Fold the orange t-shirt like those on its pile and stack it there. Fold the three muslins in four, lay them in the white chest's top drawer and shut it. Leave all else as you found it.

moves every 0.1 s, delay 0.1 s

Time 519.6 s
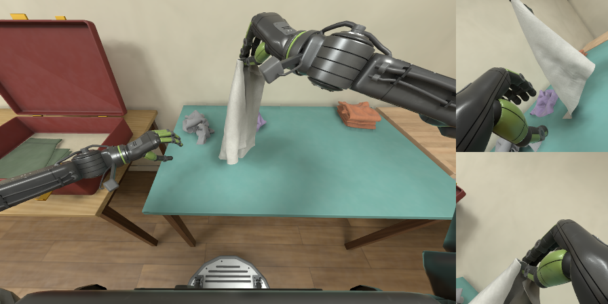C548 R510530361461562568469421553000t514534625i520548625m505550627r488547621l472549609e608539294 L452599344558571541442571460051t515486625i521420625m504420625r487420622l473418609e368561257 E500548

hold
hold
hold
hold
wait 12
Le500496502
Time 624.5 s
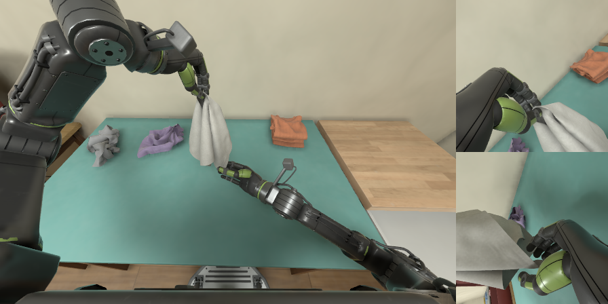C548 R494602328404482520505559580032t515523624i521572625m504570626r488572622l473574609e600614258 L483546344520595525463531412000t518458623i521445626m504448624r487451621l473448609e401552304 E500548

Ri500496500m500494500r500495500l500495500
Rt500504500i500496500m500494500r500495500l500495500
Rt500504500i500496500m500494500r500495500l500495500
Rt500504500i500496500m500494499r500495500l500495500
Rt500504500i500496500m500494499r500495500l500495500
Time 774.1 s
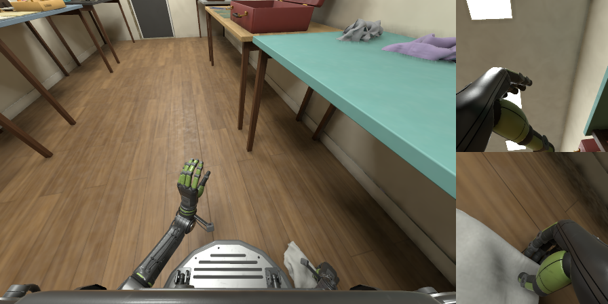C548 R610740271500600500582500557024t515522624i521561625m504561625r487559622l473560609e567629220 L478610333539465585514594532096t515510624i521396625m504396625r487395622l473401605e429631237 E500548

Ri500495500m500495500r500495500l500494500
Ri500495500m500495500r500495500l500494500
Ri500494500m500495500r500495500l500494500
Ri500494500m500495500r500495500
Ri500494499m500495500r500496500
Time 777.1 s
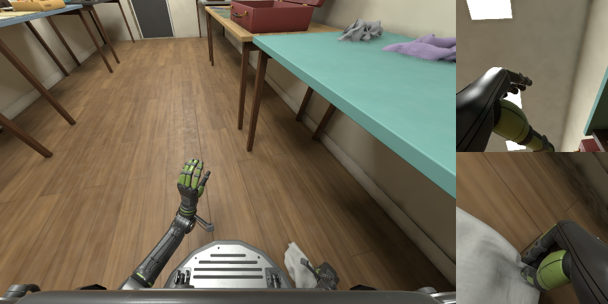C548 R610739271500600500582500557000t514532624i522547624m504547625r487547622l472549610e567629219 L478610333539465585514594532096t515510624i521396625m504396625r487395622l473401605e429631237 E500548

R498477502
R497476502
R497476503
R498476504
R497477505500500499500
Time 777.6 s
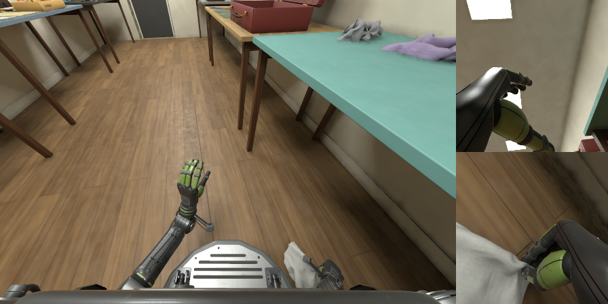C548 R609727272501600500582500557000t514532624i522547625m504548626r487547622l472549610e572624207 L478610333539465585514594532096t515510624i521396625m504396625r487395622l473401605e429631237 E500548

R495477506501500498500
R495477507502499498500
R496478508502499498500
R495479509502498497500
R494478510502498496500e499496492
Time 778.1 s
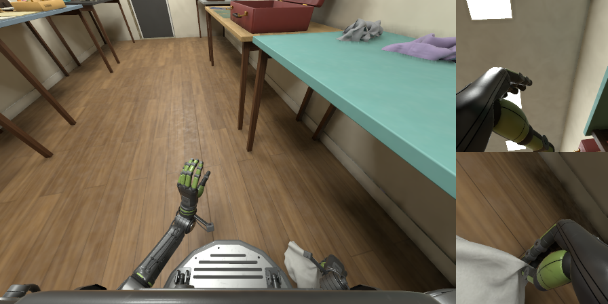C548 R607715275504600502581496558000t514532624i522547625m504548626r487547622l472549610e573620200 L478610333539465585514594532096t515510624i521396625m504396625r487395622l473401605e429631237 E500548

R494478510502498496500
R494478511503498497500
R494479511503498497500
R495479511503498496500e501496496
R494479511503498496500e503496496
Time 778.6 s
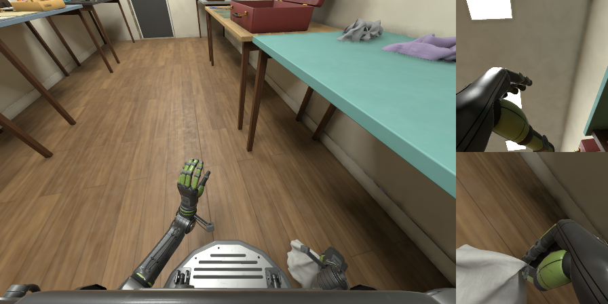C548 R604703281510599507579488561000t514532624i522547625m504548626r487547622l472549610e571618197 L478610333539465585514594532096t515510624i521396625m504396625r487395622l473401605e429631237 E500548

R494479511503498496500
R494479511503498497500
R495479510502498497500
R495479510502497497500
R495479511503497497500
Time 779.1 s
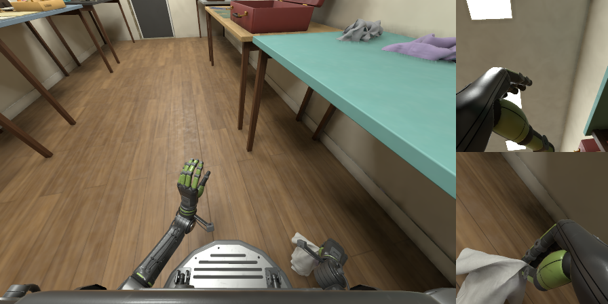C548 R601692286516598513575480562000t514532624i522547625m504548626r487547622l472549610e571617195 L478610333539465585514594532096t515510624i521396625m504396625r487395622l473401605e429631237 E500548

R495479512503497496500
R495479512503497496500e502499499
R495479512503497497500
R495480512503497497500
R495480512504497496500
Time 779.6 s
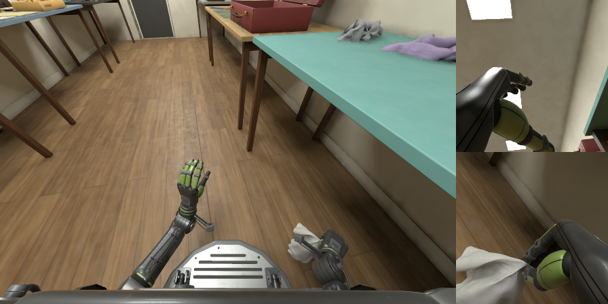C548 R598679293522596520570471565000t514532624i522547625m504548626r487547622l472549610e572617194 L478610333539465585514594532096t515510624i521396625m504396625r487395622l473401605e429631237 E500548

R495480512504496496500
R495480512503496497500
R495480512503496497500
R495481513504496497500e504500502
R496485510504497497500e504500502
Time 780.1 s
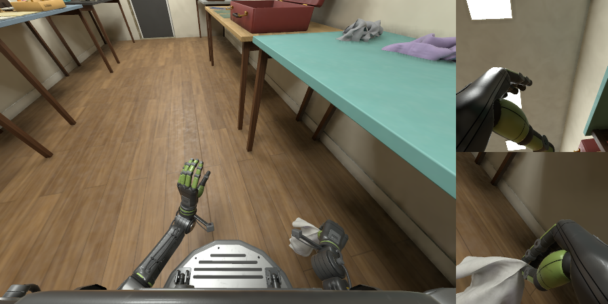C548 R596668300526593527563462568000t514532624i522547625m504548626r487547622l472549610e572617194 L478610333539465585514594532096t515510624i521396625m504396625r487395622l473401605e429631237 E500548

R497489507502498498500
R499494504501499499500
hold
R500500500
hold
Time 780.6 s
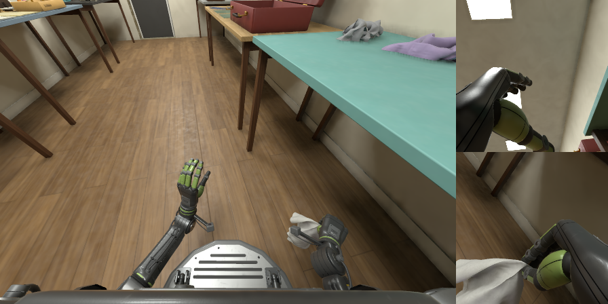C548 R594663303528590532559457568000t514532624i522547625m504548626r487547622l472549610e573617195 L478610333539465585514594532096t515510624i521396625m504396625r487395622l473401605e429631237 E500548

hold
hold
hold
hold
hold
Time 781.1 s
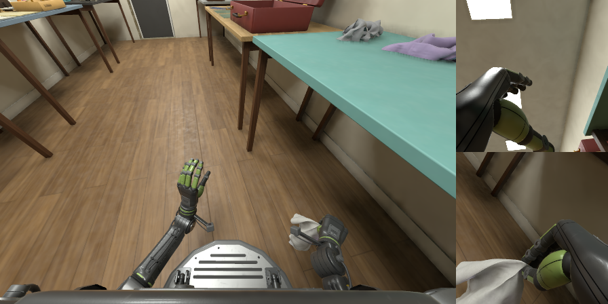C548 R594664303528590532559457568000t514532624i522547625m504548626r487547622l472549610e573617195 L478610333539465585514594532096t515510624i521396625m504396625r487395622l473401605e429631237 E500548

hold
hold
hold
hold
hold
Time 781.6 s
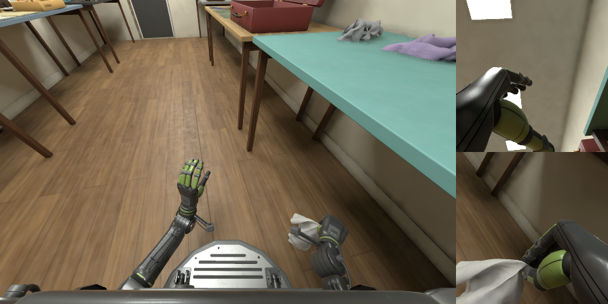C548 R594664303528590532560457568000t514532624i522547625m504548626r487547622l472549610e573617195 L478610333539465585514594532096t515510624i521396625m504396625r487395622l473401605e429631237 E500548

hold
B502507494
B505520484
B509534472
B513545463
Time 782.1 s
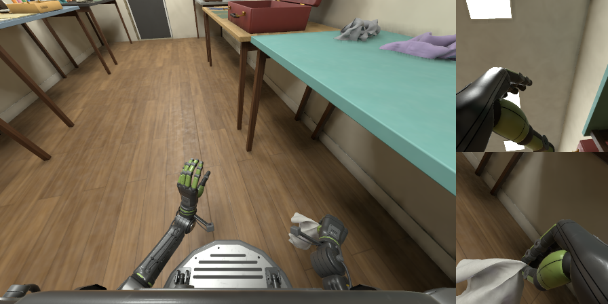C548 R594664303528591532560458568000t514532624i522547625m504548626r487547622l472549610e572617195 L477610333539465585514594532096t515510624i521396625m504396625r487395622l473401605e428631237 E500548

B515552457
B516555455
B515553456
B513546461
B511537469
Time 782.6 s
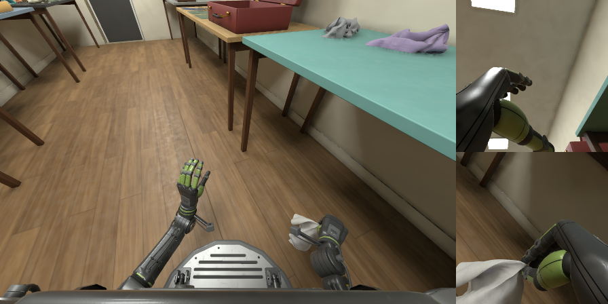C548 R595663303528590532559457568000t514532624i522547625m504548626r487547622l472549610e570617195 L478610333539465585514594532096t515510624i521396625m504396625r487395622l473401605e427631239 E500548

B507524480
B503510492
B500501495
B500499489
B501501479
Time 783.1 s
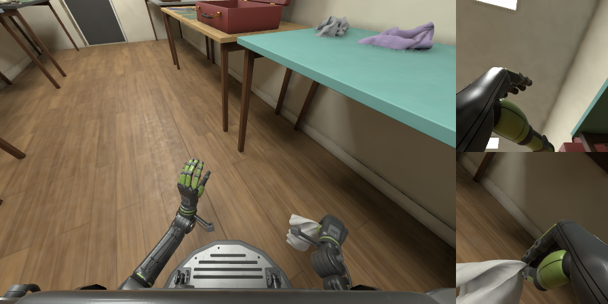C548 R595664303528590532560457568000t514532624i522547625m504548626r487547622l472549610e573617195 L478610333539465585514594532096t515510624i521396625m504396625r487395622l473401605e429631236 E500548

B501503470
B501504461
B502505454
B502505447
B502506441
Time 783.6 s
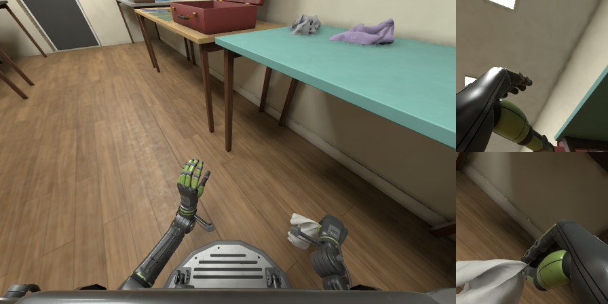C548 R594664303528590532560457568000t514532624i522547625m504548626r487547622l472549610e573617195 L478610333539465585514594532096t515510624i521396625m504396625r487395622l473401605e429631237 E500548

B503506435
B503506430
B503507425
B503507422
B503507420
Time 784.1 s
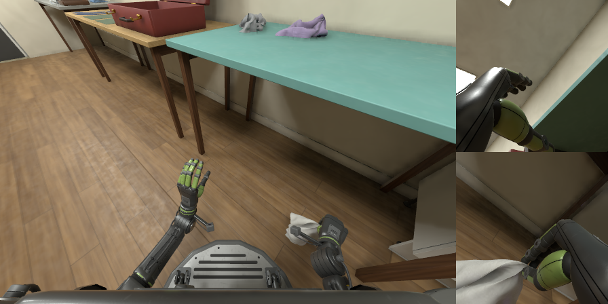C548 R594664303528591532559457568000t514532624i522547625m504548626r487547622l472549610e573617195 L478610333539465585514594532096t515510624i521396625m504396625r487395622l473401605e429631237 E500548

B504508420
B504508420
B503507421
B503507422
B503507426
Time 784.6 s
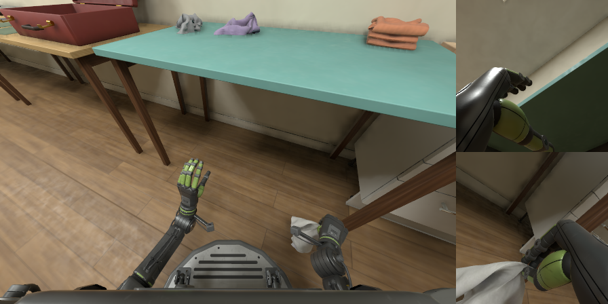C548 R595664303528590532559457568000t513532624i522547625m504548626r487547622l472549610e573617195 L478610333539465585514594532096t515510624i521396625m504396625r487395622l473401605e429631237 E500548

B503506430
B503506434
B503506439
B502505446
B502504453
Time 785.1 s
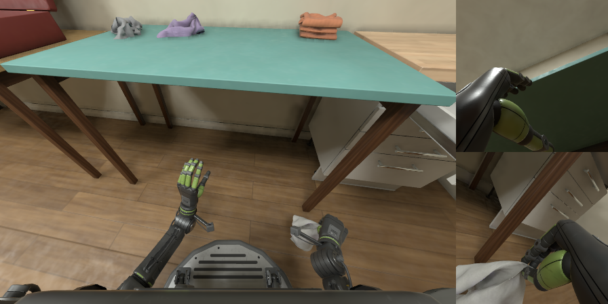C548 R595664303528590532559457568000t513532624i522547625m504548626r487547622l472549610e573617195 L478610333539465585514594532096t515510624i521396625m504396625r487395622l473401605e429631237 E500548

B501504461
B501503469
B501502477
B501501485
hold
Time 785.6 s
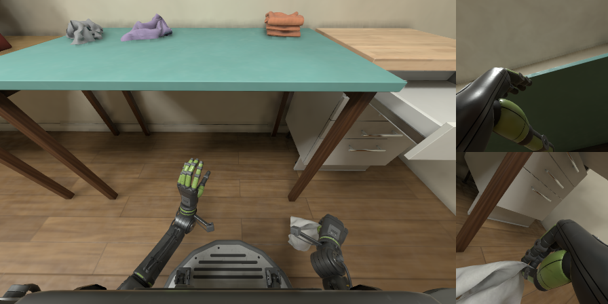C548 R595664303528590532559457568000t513532624i522547624m504548626r487547622l472549610e573617195 L478610333539465585514594532096t515510624i521396625m504396625r487395622l473401605e429631237 E500548

hold
hold
B500500500
R500497500 L500498501
R500493500e500494500 L500494501e500494500
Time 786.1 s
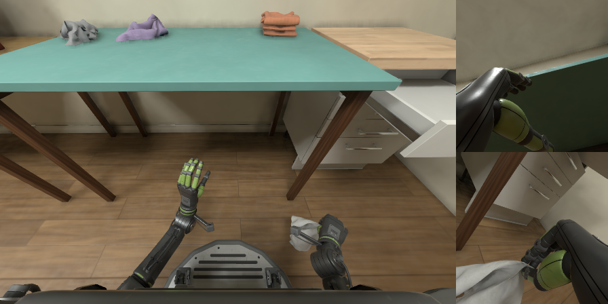C548 R594664303528590532559457568000t513532624i522547624m504548626r487547622l472549610e573617195 L478610333539465585514594532096t515510624i521396625m504396625r487395622l473401605e429631237 E500548

R500490500e500489500 L500490500e500489500
R500487501e499485500 L499487500e500485500
R500484501e499483500 L499484501e500483500
R500480500e500480500 L500480501e500481500
R500476500e501479499 L500477500e500480499
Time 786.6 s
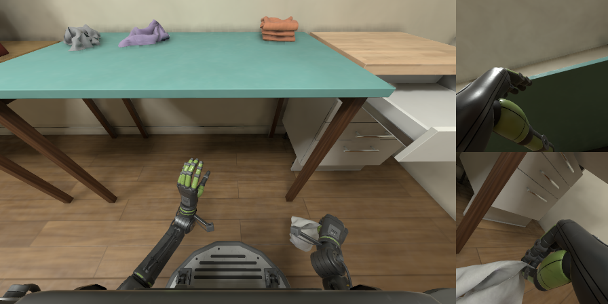C548 R595664303528590532559457568000t513532624i522547624m504548626r487547622l472549610e573616195 L478610333539465585514594532096t515510624i521396625m504396625r487395622l473401605e429630237 E500548

R499473500e501479499 L500474500e499480498
R500477500e501479499 L500477501e499480499
R500480501e500480500 L499480501e500480500
R500479501e500480500 L499480500e500479500
R499479501e499479500 L500479500e500479500
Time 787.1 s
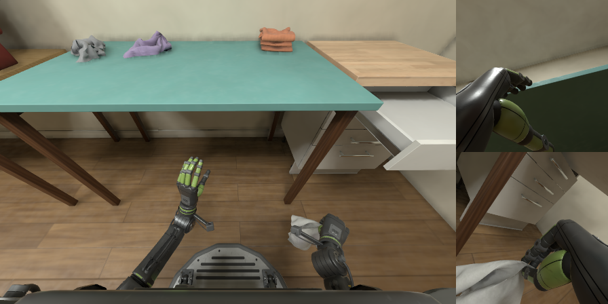C548 R595662303528590532559457568000t513532624i522547624m504548626r487547622l472549610e574617195 L478609333539465585514594532096t515510624i521396625m504396625r487395622l473401605e429631236 E500548

R500479500e499479499 L500479501e500479500
R500479500e500479499 L500479501e500480500
R500480500e500480499 L500480500e500480500
R499481501e500480500 L500481500e500480500
R499479501e500479500 L499480501e500480500
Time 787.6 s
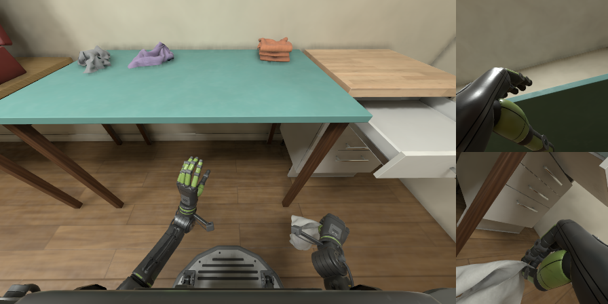C548 R595662303528590532559457568000t513532624i522547624m504548626r487547622l472549610e574617195 L478608333539465585514594532096t515510624i521396625m504396625r487395622l473401605e429631236 E500548

R500479501e500479499 L499480501e500480500
R500478500e500479499 L500479501e500480500
R500479500e500479499 L500479500e500480500
R500480500e500480500 L500480500e500480500
R500480501e499480500 L500481501e500480500
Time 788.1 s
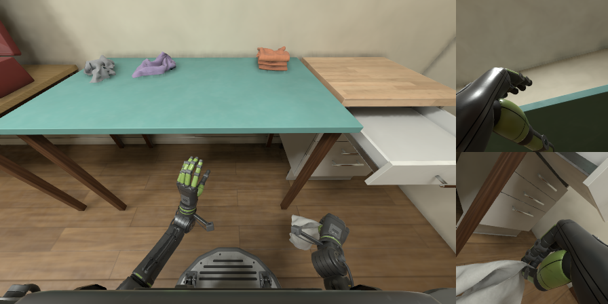C548 R594662303528590532559457568000t513532624i522547624m504548626r487547622l472549610e574616195 L478608333539465585514594532096t515510624i521396625m504396625r487395622l473401605e429631236 E500548

R500479501e500480500 L499480501e500480500
R500479501e500480500 L499479501e500480499
R499480500e500480499 L500481501e500480500
R499480500e500480499 L500480500e500480500
R500480501e500480500 L500480500e500480499
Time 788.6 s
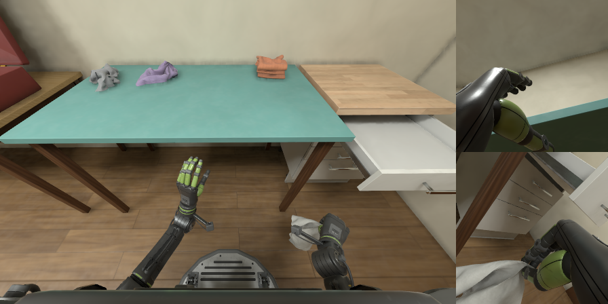C548 R594662303528590532559457568000t513532624i522547624m504548626r487547622l472549610e574617195 L478608333539465585514594532096t515510624i521396625m504396625r487395622l473401605e429631236 E500548

R500480501e500480500 L499480501e500480500
R500479500e500479499 L499480501e500480500
R500479500e499479499 L500480501e500480500
R500480501e499480500 L500480501e500480500
R499481501e499480500 L500480501e500480500
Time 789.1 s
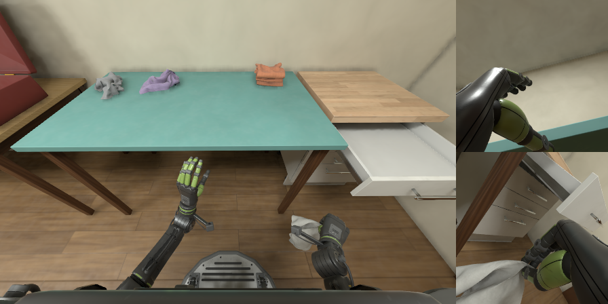C548 R595662303528590532559457568000t513532624i522547624m504548626r487547622l472549610e574615195 L478608333539465585514594532096t515510624i521396625m504396625r487395622l473401605e429630236 E500548

R499480501e500480500 L500481501e500480500
R500478501e500479500 L500480500e500480499
R500479501e500479500 L499479500e500480499
R500479500e500479499 L499479501e500480500
R499480500e500480499 L500480501e500480500
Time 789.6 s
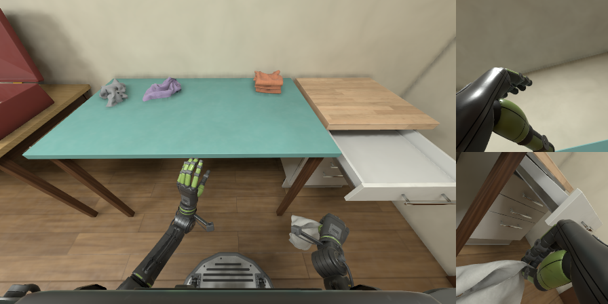C548 R595662303528590532559457568000t513532624i522547624m504548626r487547622l472549610e573617195 L478609332539465585514594532096t515510624i521396625m504396625r487395622l473401605e429631236 E500548

R500481501e500480500 L500482501e500480501
R500485501e499481501 L499485501e501480501
R500488501e498484500 L499489501e501484501
R499493500e499491500 L500493501e501491500
R500496500e500496500 L500496501e500497500
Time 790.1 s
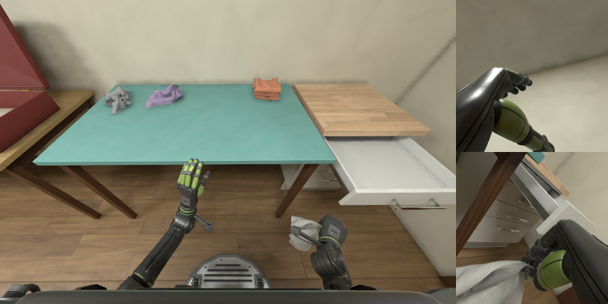C548 R594664303528591532559457568000t513532624i522547624m504548626r487547622l472549610e573617195 L478610332539465585514594532096t515510624i521396625m504396625r487395622l473401605e429631236 E500548

hold
R500498501
hold
hold
hold
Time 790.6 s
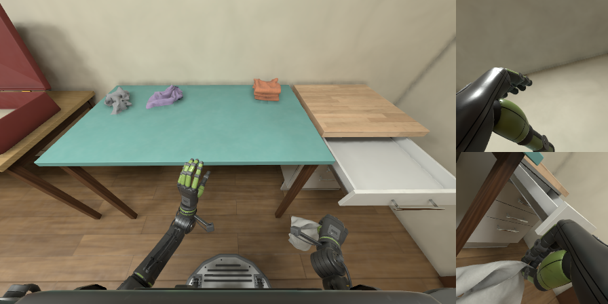C548 R595664303528590532560457568000t513532624i522547624m504548626r487547622l472549610e573617195 L478610333539465585514594532096t515510624i521396625m504396625r487395622l473401605e429631236 E500548

hold
hold
hold
hold
hold
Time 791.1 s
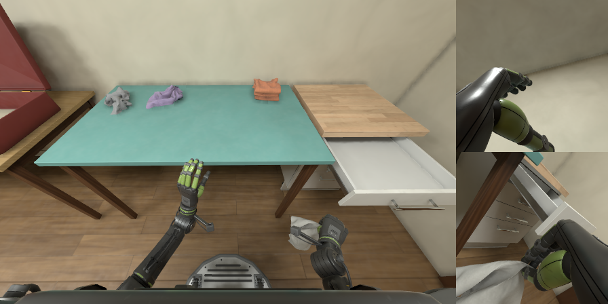C548 R595664303528590532559457568000t513532624i522547624m504548626r487547622l472549610e573617195 L478610333539465585514594532096t515510624i521396625m504396625r487395622l473401605e429631236 E500548

hold
hold
hold
hold
hold
hold
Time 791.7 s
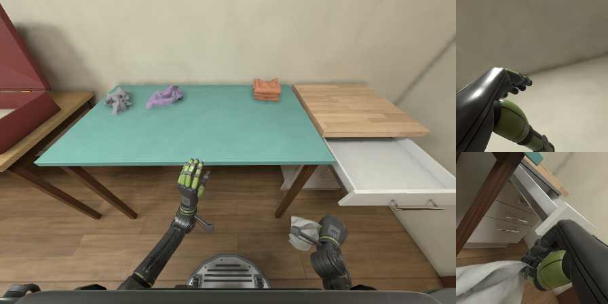C548 R595664303528590532559457568000t513532624i522547624m504548626r487547622l472549610e573617195 L478610333539465585514594532096t515510624i521396625m504396625r487395622l473401605e429631236 E500548

hold
R498495505502496498500 L498497501497500501500t500491501i500512501m500509500r500509500l500509504
R496491511504492497500 L497493501495500502500t500489501i500514501m500512500r500512500l500512504
R495486515506489496500 L495490500493500503500t500487500i500512500m500512500r500512500l500512504
R494482518508486495500 L494488500491500504500t500490500i500509500m500512500r500512500l500508501
R494480519508485495500 L494487500490501505500t500490500i500510500m500512500r500512500l499505500
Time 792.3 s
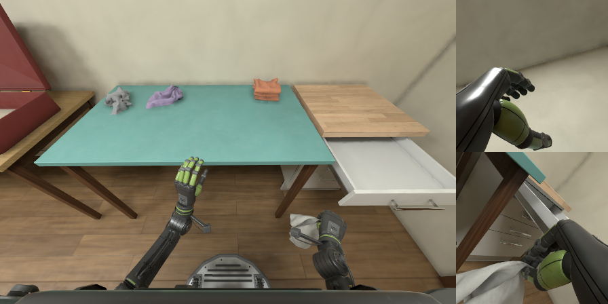C548 R593659308528586542548449572000t513532624i522547624m504548626r487547622l472549610e576616195 L476607333540474588511597523074t515498625i521410626m504408625r487408622l473413609e426630233 E500548

R494480519508485496500 L493487501490501505500t500488500i500511500m500512500r500512500l500504500
R493480518508486497500 L493487501490500504500t500496500i500499500m500499500r500504500l499500500
R494479517508486497500e516495504 L494486501490500504500t500491499i500502499m500501499r500504500l500502500
R494478517508486498500e518494505 L494486501491501504500t500497500i500503500m500503500l500502500
R494477516507487498500 L494486501491501504500t500497500i500505500m500505500
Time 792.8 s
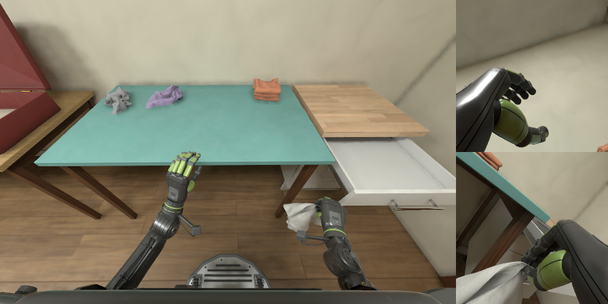C548 R589647319520576561523435573000t513532624i522547624m504548626r487547622l472549610e585613196 L473601333543495590502600504053t515486624i521418625m504417625r487420622l472418609e418627225 E500548

R494477515506488499500 L493487502491500505500t500501500i500501500m500501500l500501500
R494476514506488499500 L493486502491501505500t500493500i500503500m500501500
R494474513505487500500 L493486502491501504500t500501500i500501500
R494473512505487500500 L492485504491502504500t500495500i500504500m500502500
R494472511505486501500 L492485506491503504500t500503500i500499500
